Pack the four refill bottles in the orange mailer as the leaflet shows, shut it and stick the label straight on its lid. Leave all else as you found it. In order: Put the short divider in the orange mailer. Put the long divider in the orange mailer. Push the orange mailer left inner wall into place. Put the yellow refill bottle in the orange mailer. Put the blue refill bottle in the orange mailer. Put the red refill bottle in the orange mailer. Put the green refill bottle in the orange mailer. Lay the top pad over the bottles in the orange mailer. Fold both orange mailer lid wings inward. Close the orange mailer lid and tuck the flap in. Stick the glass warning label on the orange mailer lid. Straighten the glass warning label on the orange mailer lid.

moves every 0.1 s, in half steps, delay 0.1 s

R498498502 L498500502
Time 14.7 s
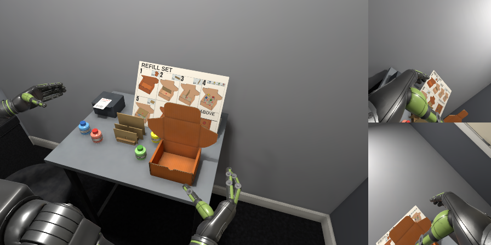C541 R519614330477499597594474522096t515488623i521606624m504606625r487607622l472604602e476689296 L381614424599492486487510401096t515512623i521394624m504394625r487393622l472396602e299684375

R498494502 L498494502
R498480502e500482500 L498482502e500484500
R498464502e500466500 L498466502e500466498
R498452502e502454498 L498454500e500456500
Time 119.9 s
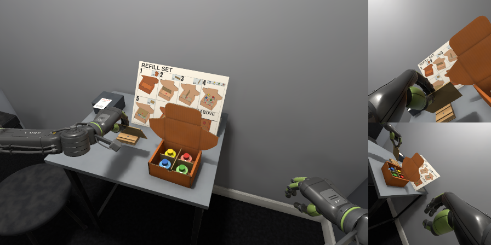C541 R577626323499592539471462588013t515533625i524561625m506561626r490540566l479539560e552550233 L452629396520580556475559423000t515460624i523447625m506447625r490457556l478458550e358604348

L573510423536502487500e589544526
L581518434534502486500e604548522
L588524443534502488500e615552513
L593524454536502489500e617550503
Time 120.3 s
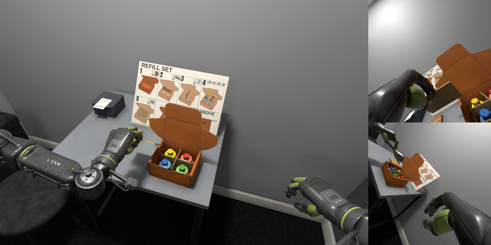C541 R577626322499592539471462588013t515533625i524561625m506561626r490540566l479539560e552550232 L468631380528561574481579442000t515460624i523447625m506447625r490457556l478458550e376613353

L592526462534502486500e612548493
L579522468530502488500e593550484
L560516476523502491500e565548480
L534510486513502496500e536534485
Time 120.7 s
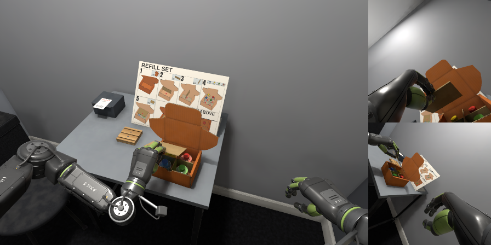C541 R577626323499592539471462588013t515533625i524561625m506561626r490540566l479539560e552549232 L487635372533538586488592464000t515460624i523447625m506447625r490457556l478458550e399624352

L513502494e513514494
Le502504498
hold
hold
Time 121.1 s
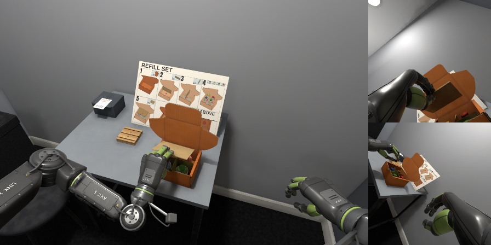C541 R577626323499592539471462588013t515533625i524561625m506561626r490540566l479539560e552549232 L492637370534533588489594469000t515460624i523447625m506447625r490457556l478458550e404628350

L499506504
L503520508e495528491
L503528510498502502500e494536487
L503528510
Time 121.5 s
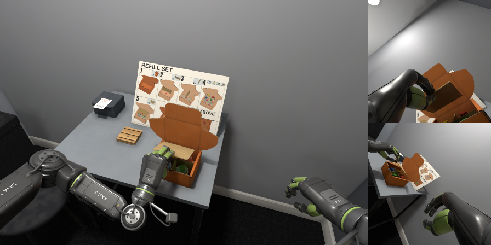C541 R577626322499592539471462588013t515533625i524561625m506561626r490540566l479539560e552549232 L493639371534533588489594469000t515460624i523447625m506447625r490457556l478458550e403631349

L503524508
L501524506t501485494i499507497
L499514504500500500500t501493498i500503499m500503499
Lt500501500i500499500m500499500
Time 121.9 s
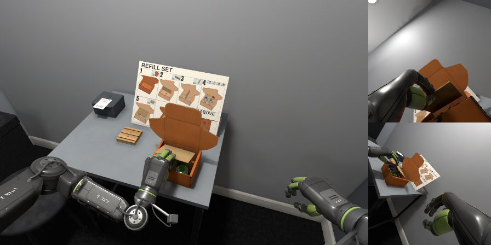C541 R577626323499592539471462588013t515533625i524561625m506561626r490540566l479539560e552549232 L494645374535534587488594468000t515460624i523447625m506447625r490457556l478458550e403635348

Lt500503500i500498500m500498500
Lt500504500i499496500m500496500
L498498500t500505500i500494500m500494500r500502502l500501502
Lr500501504l500501503
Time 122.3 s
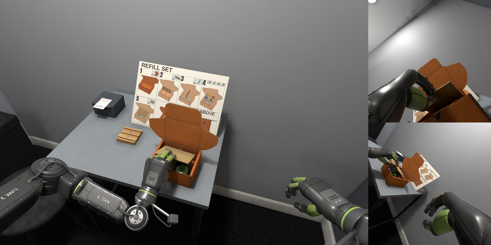C541 R577626322499592539471462588013t515533625i524561625m506561626r490540566l479539560e553549232 L494646374535534587488594468003t515463624i523445625m507444625r490457556l478458550e403635347

Lr500502507l501502506
Lr500501506l501501503
L498500500494500503500r500500504
L500502502483500508500r500500502l500500502
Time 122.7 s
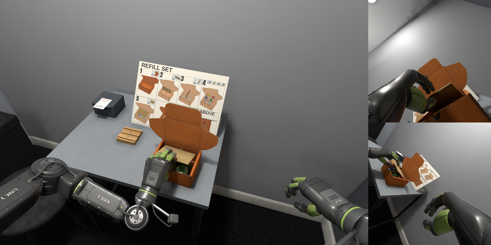C541 R577626323499592539471462588013t515533625i524561625m506561626r490540566l479539560e552549232 L494646374535534587488594468012t515467624i523440625m507439625r490459562l478460556e403635347

L499504504475500509500r500500502
L499506506470500510500r500500502e497488506
L497506504468500512500r500500502l500500502
L498506500470500512500r500501501
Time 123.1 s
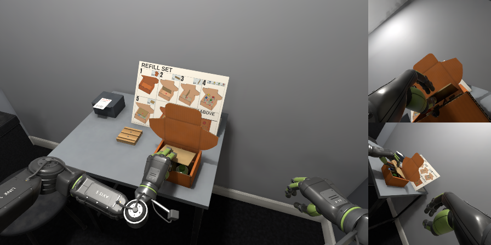C541 R577626322499592539471462588013t515533625i524561625m506561626r490540566l479539560e552549232 L494648375532551580482586453012t515467624i523440625m507439625r490459565l478460557e402634348

L497504494474500511500r500501501
L493500489483500508500
L492494485489500505500l501501501
L490492483494500503500e504492503
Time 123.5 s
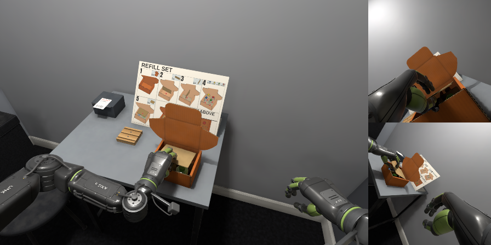C541 R577626323499592539471462588013t515533625i524561625m506561626r490540566l479539560e552549232 L494650373527567569476574438012t515467624i523440625m507439625r490460566l478460559e401633349

L492492487496500501500
hold
hold
L498494498
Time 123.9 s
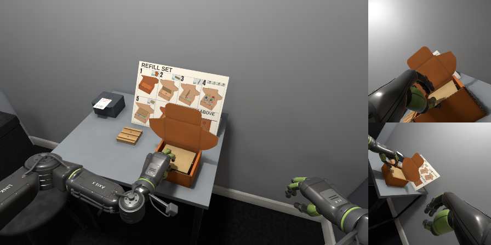C541 R577626322499592539471462588013t515533625i524561625m506561626r490540566l479539560e552549232 L493649371526570567475572435012t515467624i523440625m507439625r490460566l479461560e401632349

L492478487
L480460481498504500500
L454456494493512505500e448468515
L430462513488522513500e401454517
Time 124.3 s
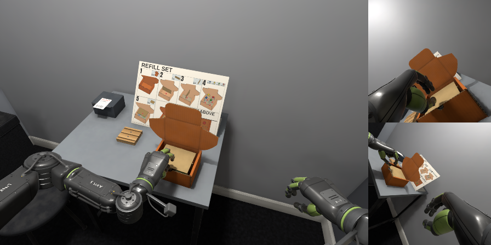C541 R577626323499592539471462588013t515533625i524561625m506561626r490540566l479539560e552549232 L491645369527570566474571435012t515467624i523440625m507439625r490460566l479461560e400630350

L416468525488526515500e376448510
L416472527488528517500e369446497
L418476527486528516500e373444483
L420476528486528516500e379442472
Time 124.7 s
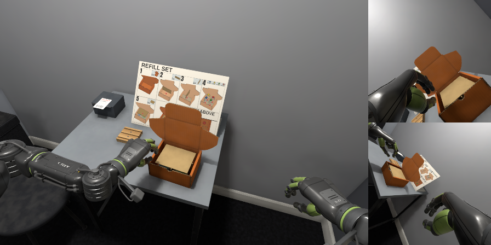C541 R576626323499592539471462588013t515533625i524561625m506561626r490540566l479539560e552549232 L475639373530578554455562435012t515467624i523440625m507439625r490460566l479461560e375620352

L420476528486528516500e384442462
L420474528488528517500e397444454
L420476528486528516500e412446452
Re500498500 L424476528486528514500e430448452
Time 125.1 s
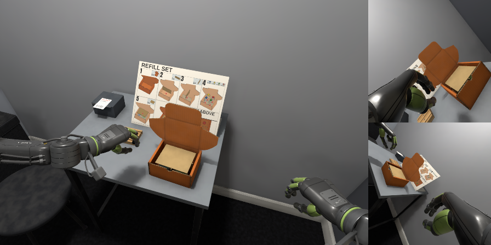C541 R577626322498592539471462588013t515533625i524561625m506561626r490540566l479539560e553550232 L458634378529587540435549441012t515467624i523440625m507439625r490460566l479461560e351608344

L436484524488524513500
L453482516493516509500
L475492507495508505500
hold
